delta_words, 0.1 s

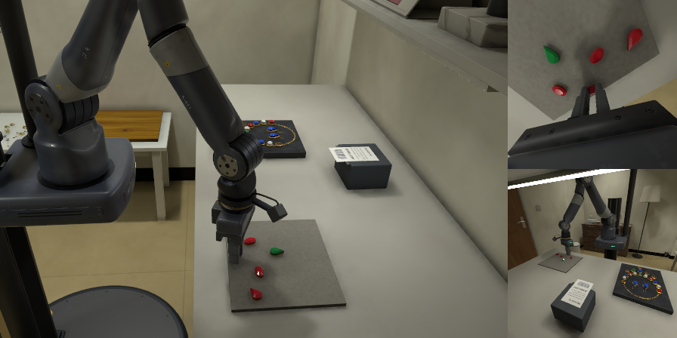R -11 581 640, 0 100 0, -24 0 -97, 14. Base. Camera 1428, 2 51 86, 100 -4 0

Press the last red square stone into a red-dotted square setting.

R left 1 close 13 B500500500
